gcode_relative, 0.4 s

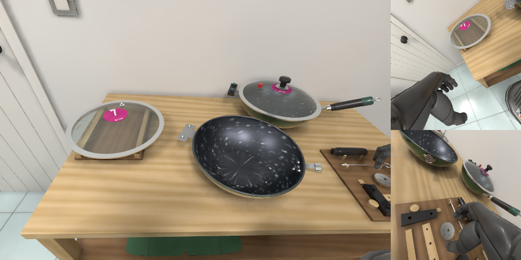R 139 -729 62, 0 0 -100, 98 22 0, 59, tips 15 10 125, 24 84 125, 6 84 125, -10 40 66, -21 39 60. L 421 238 203, -25 9 -97, -91 33 26, 67, tips 15 -6 124, 21 -88 126, 4 -87 125, -12 -88 122, -27 -87 110. Base. Head -30 33. Camera 133 -46 461, 65 -42 -64, -50 -87 6

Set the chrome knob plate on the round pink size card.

T1 G91 G1 X2.0 Y1.3 Z-15.5 A0.0 B0.0 C0.0 S59.0
T2 G91 G1 X0.0 Y0.0 Z0.0 A0.0 B0.0 C0.0 S66.6
